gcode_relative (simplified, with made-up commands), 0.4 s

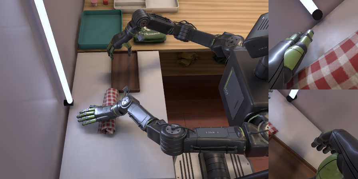R 552 -338 153, -1 1 -100, 99 17 -1, 74, tips 15 2 125, 21 91 125, 4 91 125, -13 91 121, -28 93 108. L 654 -58 -11, 24 -1 -97, -97 6 -24, 29, tips 55 -104 75, 27 -144 97, 4 -153 102, -18 -145 98, -40 -123 85. Base. Camera 502 644 1085, -1 -63 -78, -100 2 0

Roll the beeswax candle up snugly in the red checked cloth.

T1 G91 G1 X-0.4 Y0.1 Z0.3 A0.0 B0.0 C0.0 S73.5
T2 G91 G1 X-64.9 Y3.5 Z46.0 A0.1 B4.5 C0.0 S29.4
T2 M100 (thumb) 1.2 0.3 0.0
